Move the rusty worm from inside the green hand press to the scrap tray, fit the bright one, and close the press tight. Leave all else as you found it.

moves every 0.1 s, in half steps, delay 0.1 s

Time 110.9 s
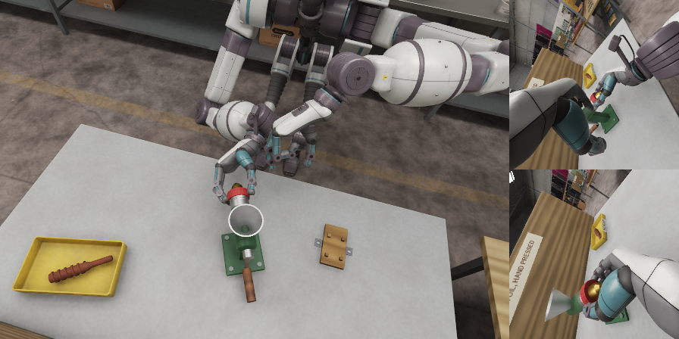C557 R501674343518500402410540484050t522520653i529592654m505590655e470738472 L535653354508590456599499516045t521487653i521397655m509446592e669605399

R481490491i500501500m500501500
R471488488t502501500i500501500m500501500
R462488484t502500500i500503500m500503500
R457494481t501499500i500507500m500509500
R452504479
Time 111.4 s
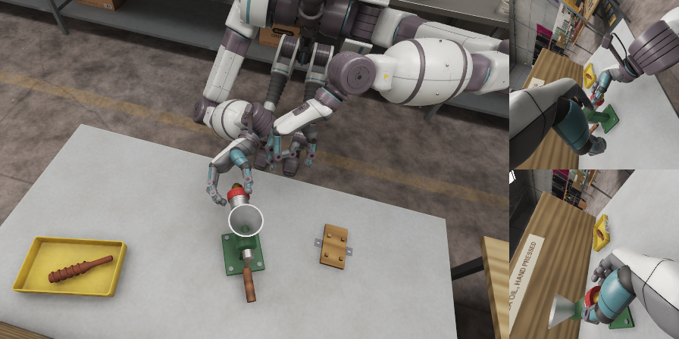C557 R496671341519499402410540482060t522512653i529594654m505592655e468736472 L535653355508589456599499516045t521487653i521397655m509446592e669605399

R450518479t499504500m501506500e474494510
R457534481t497508500e474498518
R470548484t494509500e486506523
R489556491t491508499
R510560493t488505499e533530526
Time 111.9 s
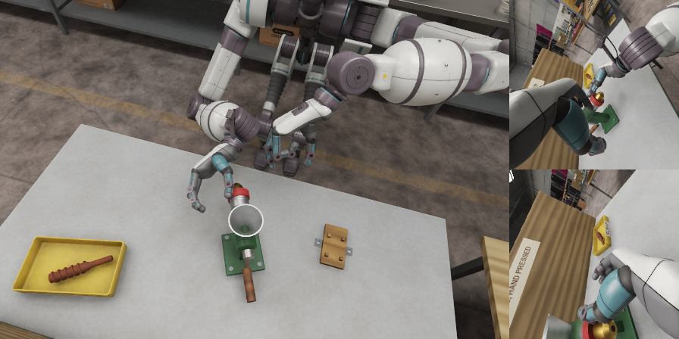C557 R485675338519499402411541482065t530515654i529600654m506600655e461735475 L534653355508589456599499516045t521487653i521397655m509446592e669605399

R530552497t486499499e560540520
R548538500t489493500e562532511
R556518500t494489500
R557498502t499487501e539506484
R549480504t503488501e517492472
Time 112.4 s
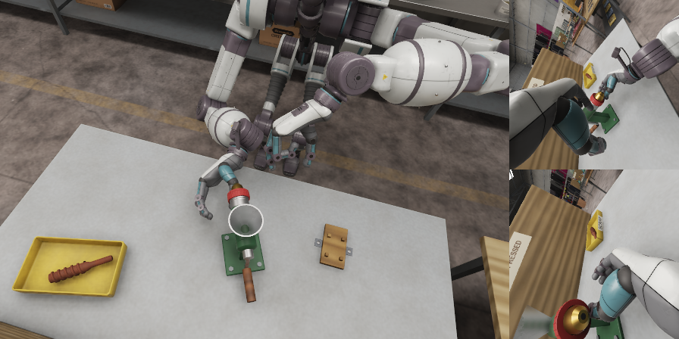C557 R491686338519499402410541482056t513523652i529600654m506600655e471743481 L535653354508590456599499516045t521487653i521397655m509446592e669605399

R538466503t506490501e508486464
R521456502t507493501e508484464
R506450500t509496501e504482465
R489448497t509500500e495480468
R473458493t508503500e486480475
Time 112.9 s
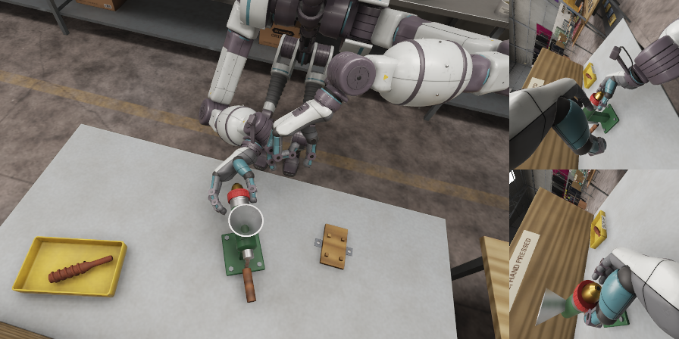C557 R500678339519499402410540483072t516508653i529600654m506600655e474740474 L535653354508590456599499516045t521487653i521397655m509446592e669605399

R457472490t506506500e481486487
R450490488t504508500e492498500
R449508490t502510500e493504512
R455526490t499510500
R469542493t496510500
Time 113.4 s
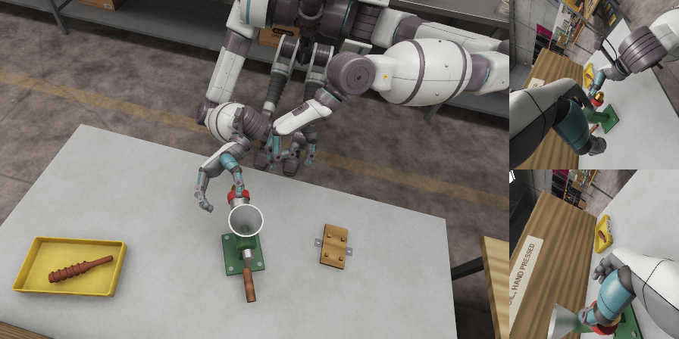C557 R490672337519499402410541483070t528510653i529600654m506600655e471738471 L535653355508589456599499516045t521487653i521397655m509446592e669605399

R482554495t493507500
R503558497t490504500e502516529
R525556499t488499500e511516524
R544542500t486494500e525516513
R554524501t489489500e535514500
